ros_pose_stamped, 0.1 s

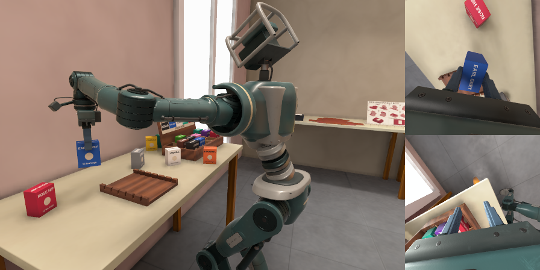R 448 -459 152, 0 -1 -100, -100 2 0, 51. L 397 532 199, 1 1 -100, 93 -36 0, 43. Base. Camera -369 848 405, 62 -75 -22, -77 -64 2
right_pose: {position: {x: 0.4477, y: -0.4588, z: 0.1517}, orientation: {x: 0.702, y: -0.712, z: 0.003, w: 0.003}}
right_gripper: {position: 0.0509}
left_pose: {position: {x: 0.3974, y: 0.5315, z: 0.1988}, orientation: {x: -0.823, y: -0.568, z: -0.007, w: 0.004}}
left_gripper: {position: 0.0430}
base: {forward: 0.0000, left: 0.0000, turn_left: 0.000}

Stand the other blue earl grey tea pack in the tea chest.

left_pose: {position: {x: 0.4148, y: 0.4798, z: 0.1992}, orientation: {x: -0.807, y: -0.591, z: -0.004, w: 0.000}}
left_gripper: {position: 0.0420}
base: {forward: 0.0001, left: 0.0000, turn_left: 0.000}
